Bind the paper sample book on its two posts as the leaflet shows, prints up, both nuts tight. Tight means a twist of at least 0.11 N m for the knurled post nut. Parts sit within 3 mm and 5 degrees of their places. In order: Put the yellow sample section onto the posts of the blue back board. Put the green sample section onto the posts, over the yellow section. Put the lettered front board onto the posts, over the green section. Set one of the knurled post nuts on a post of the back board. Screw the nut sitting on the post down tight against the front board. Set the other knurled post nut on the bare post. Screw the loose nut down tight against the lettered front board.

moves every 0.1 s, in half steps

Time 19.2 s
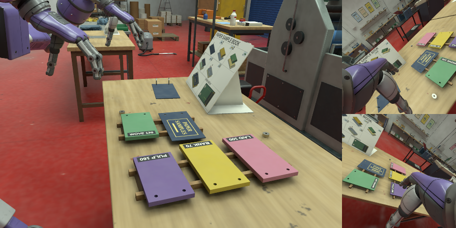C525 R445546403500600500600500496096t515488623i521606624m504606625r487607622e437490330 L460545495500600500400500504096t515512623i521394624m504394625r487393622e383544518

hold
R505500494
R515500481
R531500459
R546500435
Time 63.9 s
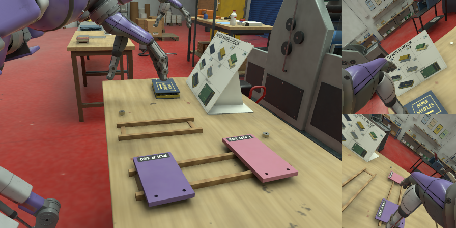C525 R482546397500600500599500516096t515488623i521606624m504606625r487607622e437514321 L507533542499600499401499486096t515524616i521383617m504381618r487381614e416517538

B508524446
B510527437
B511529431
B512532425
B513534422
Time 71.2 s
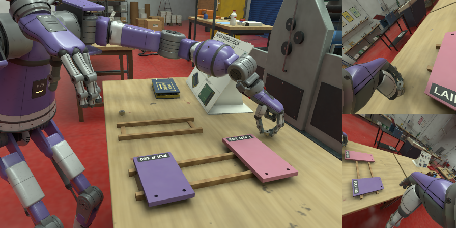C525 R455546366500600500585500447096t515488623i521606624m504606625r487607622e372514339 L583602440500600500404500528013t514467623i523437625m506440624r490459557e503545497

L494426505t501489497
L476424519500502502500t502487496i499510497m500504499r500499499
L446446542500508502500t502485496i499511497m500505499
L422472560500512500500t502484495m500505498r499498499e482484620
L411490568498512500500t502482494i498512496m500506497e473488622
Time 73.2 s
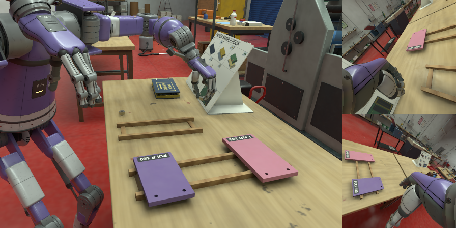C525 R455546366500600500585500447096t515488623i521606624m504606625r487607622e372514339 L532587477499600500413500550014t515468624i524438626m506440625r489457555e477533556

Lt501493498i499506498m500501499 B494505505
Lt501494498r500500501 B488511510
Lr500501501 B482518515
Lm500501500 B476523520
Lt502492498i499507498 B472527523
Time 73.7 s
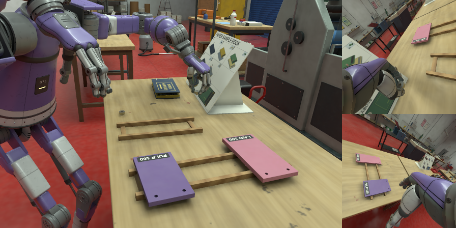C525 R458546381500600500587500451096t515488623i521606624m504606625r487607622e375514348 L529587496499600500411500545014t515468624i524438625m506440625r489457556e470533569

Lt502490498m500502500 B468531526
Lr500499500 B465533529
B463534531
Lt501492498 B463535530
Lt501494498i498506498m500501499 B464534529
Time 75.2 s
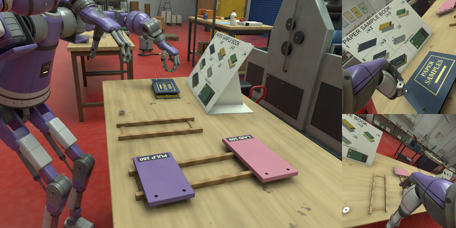C525 R457546445500600500595500470096t515488623i521606624m504606625r487607622e383514398 L503587572499600500403500526014t515468624i524438625m506440624r489457556e429533634

Lt501490497i499508497m500502499
Lt501489497i498508498m500503499
hold
Lt502489497i498508498
hold
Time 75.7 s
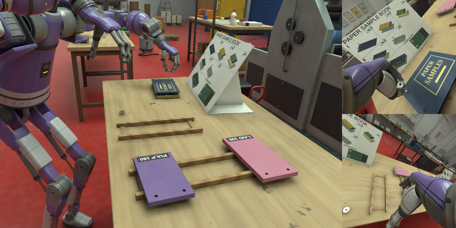C525 R457546445500600500595500470096t515488623i521606624m504606625r487607622e383514398 L503587572499600500403500526013t515467624i523438626m506440624r489457556e429533634

hold
Rt500504501i500496501m500496500r500496500 L500500500500488500500t502491498m500502500
Rt500510501i500490501m500490500r500490500 L500502500500472500500
Rt500511501i500488501m500488500r500488500 L498504500500450500500t501491498
Rt500513500i500488500m500488500r500488500 L498506500500432500500t501492498i499507498m500501500
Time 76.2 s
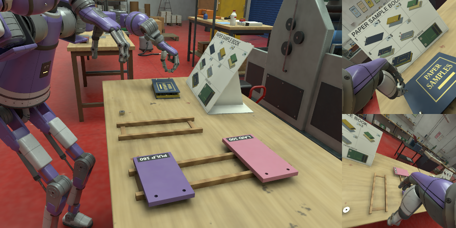C525 R457546445500600500595500470082t515498624i521594626m504596625r488596622e383514398 L503587572499600499400499499014t515468624i523438626m506440625r489457556e431534633

Rt500512500i500489500m500488500r500488500 L498506500502418500500i499506498
Rt500512500i500489500m500488500r500488500 L498506500502412500500
Rt500513500i500489500m500488500r500488500 L498508500502412500500m500501499
Rt500504500i500499500m500499500r500495500 L498508502502414500500t501493498e566512443
Rt501514499i500494500m500497500r500496500 L498508502502414500500
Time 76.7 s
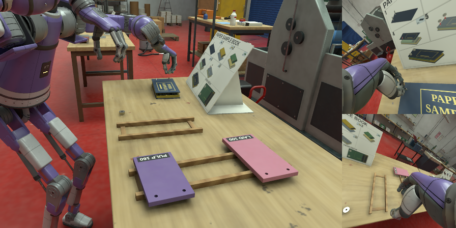C525 R457546445500600500595500470053t515514624i521582626m504582625r488581622e384514398 L502589572500600499430500429014t515468624i524438625m506440625r489457556e447538622

Rt500501500i500496500m500496500r500497500 L498508500502420500500i499507498
Rt500505500m500497500 L498518500502442500500t500492498
Rt501515497i500489498m500492499 L500522500502466500500t501491497i499508497
Rt500499500i500499500m500498500 Lt501490497m500502499
Ri500502500 L498506500t501494498i499506498m501501499
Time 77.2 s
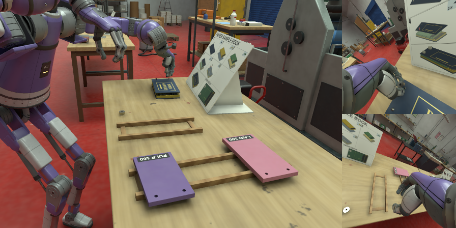C525 R457546445500600500595500470035t516524623i521573625m504576625r488578622e383514398 L502593572500600500461500408014t514468624i524438625m506440625r489457556e455542614

L500500500500500500500t501493498i498507498
L500500500t501491498m500502500
Lt502489498i498508498
Lt502489497m500503499
Lt502490497
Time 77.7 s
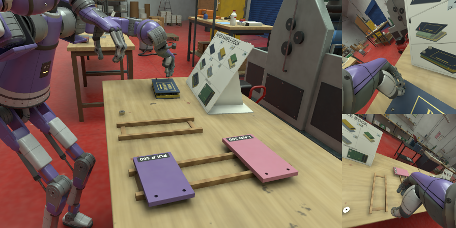C525 R457546445500600500595500470044t515517624i521577625m504577625r488578622e383514398 L502593572500600500461500408013t515467624i524438626m506440625r489457556e455542614

Lt501492498i499507498m500501499
Lt501494498i499506498
hold
Lt501494498r500501500
R502500502
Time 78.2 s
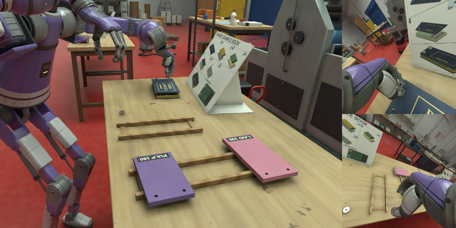C525 R457546445500600500595500470044t515517624i521577625m504577625r488578622e383514398 L502593572500600500461500408014t515468624i524438625m506440624r489457556e455542614

R506506511500496500500 Lt501491498i499507498
R512512526500490500500
R523522548500482500500 Lt501490498i499508498m500502500r500499500
R532530570500476500500
R539540585500470500500 Lt501492498
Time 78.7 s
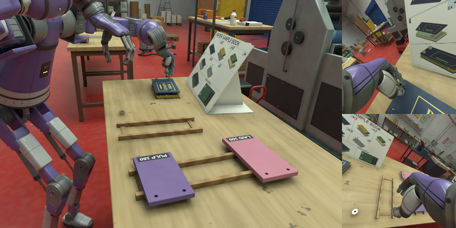C525 R462551458500600500599500484045t515517624i521577625m504577625r488578622e391514400 L502593572500600500461501408014t514468624i524438626m506440625r489457556e455542614

R543542590500468500500e574502530 Lt501493498i498506498m500501499
R543542588500468500500e572502533 Lt501495498i498505498m500500499r500501500
R542542592500468500500e575510538 Lt501496499i499504499r500501501
R543540590502468498500e570514541 Lr501501502
R544542592502466498500 Lt502493498i499506498m500501500
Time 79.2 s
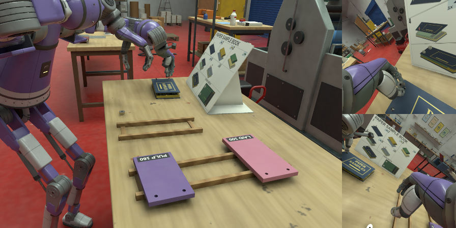C525 R474562482500600500599500515045t515517624i521577625m504577625r488578622e412516410 L502593572500600500461501408015t515468624i524438626m506440624r490458558e455542614

R543540588500468498500 Lt502491498i499507498m500502500r501500500
R541542587500468500500 Lr500500499
R543540590500468500500 Lt501492498r499499498
R545542590502468498500 Lt501493498
R543542588502470498500 Lt501494498m500501499
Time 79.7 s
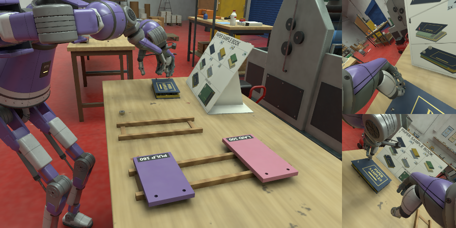C525 R485573506499600500590501543045t515517624i521577625m504577625r488578622e429522425 L502593572500600500461501408014t515468624i524438626m506440625r489457556e455542614

R543542588500468498500 Li498506498
R543540590500468498500 Lt501495499m501500500r500501501
R543540590500468498500 Lt501493498
R545540590500468500500 Lt501491498i499507498m500501500
R543542586500468500500 Li499506498r500500499
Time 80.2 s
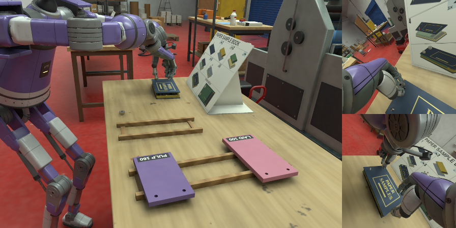C525 R496584530499600499574501568045t515517624i521577625m504577625r488578622e440530446 L502593572500600501461501408014t515468624i523438625m506440625r489458557e455542614

R534550568502476498500 Lr500499499
R523554546502484498500 Lt501492498
R513548520500492498500
R505536507
R502524500 Lt501493498
